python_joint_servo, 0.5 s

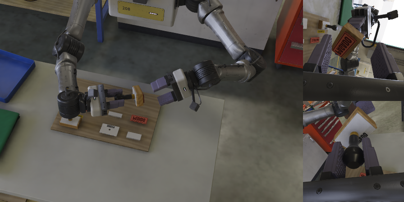R joints 75 1 -40 40 -51 90 118, 634 54 263, -42 91 -2, 89 41 -21, 29. L joints 68 47 -44 99 101 -53 -118, 609 184 299, 46 -83 -33, 4 -35 94, 65. Torso joints 283. Camera 1462 293 1372, -60 -9 -79, -22 97 5
right.servo_j([1.300, 0.011, -0.698, 0.694, -0.889, 1.579, 2.053])
right.gripper.move(0.029)
left.servo_j([1.180, 0.824, -0.770, 1.722, 1.755, -0.919, -2.065])
left.gripper.move(0.065)
torso.move(0.283)

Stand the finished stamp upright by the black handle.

right.servo_j([1.251, 0.111, -0.801, 1.086, -1.197, 1.547, 1.211])
right.gripper.move(0.000)
left.servo_j([1.358, 0.908, -0.867, 1.678, 1.655, -1.196, -1.959])
